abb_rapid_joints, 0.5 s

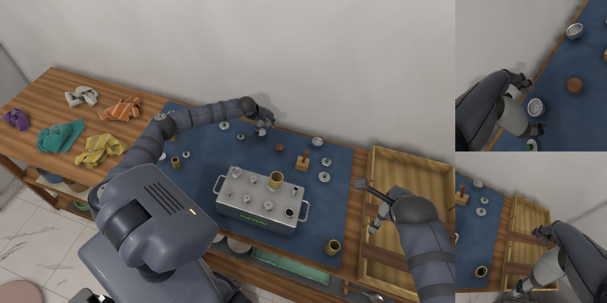R joints -14 127 26 113 101 -53 44, 509 -308 360, 0 0 -100, 100 0 0, 96, tips 15 -12 123, 21 106 124, 4 106 125, -13 107 122, -28 104 102. L joints 77 31 -79 64 60 -56 31, 730 204 117, 0 0 -100, -99 12 1, 62, tips 15 -8 124, 24 -85 126, 6 -85 125, -10 -40 66, -22 -39 60. Torso joints 706. Base. Camera 33 -200 1029, 44 39 -81, 65 -76 -1
T_ROB_R: MoveAbsJ [-14.4,127.2,25.8,113.0,101.3,-53.4,43.5], vmax, fine, tool0;
T_ROB_R: g_MoveTo 96.0;
T_ROB_R: Set_thumb [14.9,-12.0,123.1];
T_ROB_R: Set_index [21.1,105.6,124.2];
T_ROB_R: Set_middle [3.9,106.3,125.3];
T_ROB_R: Set_ring [-12.5,106.7,121.6];
T_ROB_R: Set_little [-28.1,104.4,102.2];
T_ROB_L: MoveAbsJ [76.8,31.1,-79.0,64.3,59.9,-56.2,31.1], vmax, fine, tool0;
T_ROB_L: g_MoveTo 62.0;
T_ROB_L: Set_thumb [15.3,-8.4,124.3];
T_ROB_L: Set_index [23.7,-85.3,125.8];
T_ROB_L: Set_middle [5.8,-85.5,125.2];
T_ROB_L: Set_ring [-9.7,-40.4,65.9];
T_ROB_L: Set_little [-21.6,-38.8,59.7];
Set_torso [706.2];
Set_base [0.0,0.0,0.0];

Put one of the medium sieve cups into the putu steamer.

T_ROB_L: MoveAbsJ [74.0,25.7,-77.7,48.2,61.4,-49.9,24.0], vmax, fine, tool0;
T_ROB_L: g_MoveTo 62.1;
T_ROB_L: Set_thumb [15.4,-8.4,124.3];
T_ROB_L: Set_index [23.7,-85.2,125.8];
T_ROB_L: Set_middle [5.8,-84.8,125.2];
T_ROB_L: Set_little [-21.4,-38.8,59.7];
